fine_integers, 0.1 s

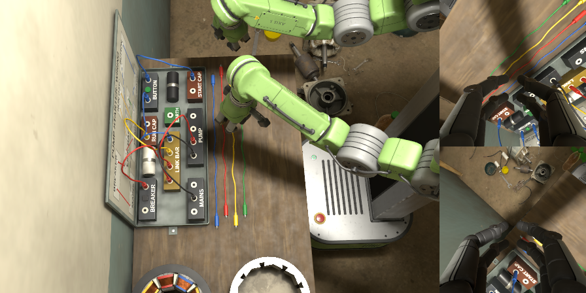R 486 -277 122, -1 -28 -96, -66 72 -21, 13, tips 18 -14 147, 18 14 147, -18 15 147, -18 -14 147. L 486 -17 125, 12 -2 -99, 71 71 7, 12, tips 18 14 147, 18 -14 147, -18 -15 147, -18 15 147. Base. Camera 513 462 1274, 1 -33 -94, -100 2 -2
48611,-27705,12217,10556,-28127,4013,1256,1843,-1436,14687,1842,1421,14654,-1842,1454,14677,-1842,-1437,14693,48620,-1706,12475,11612,27929,335,1245,1842,1442,14697,1842,-1404,14660,-1842,-1461,14661,-1842,1451,14683,0,0,0

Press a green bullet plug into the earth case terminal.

48143,-26435,11684,12703,-25810,4977,1272,1842,-1426,14686,1842,1414,14659,-1842,1513,14713,-1842,-1427,14697,47817,4735,11587,15236,26989,985,1291,1842,1434,14696,1842,-1425,14667,-1842,-1450,14687,-1842,1441,14687,-15,-1,1
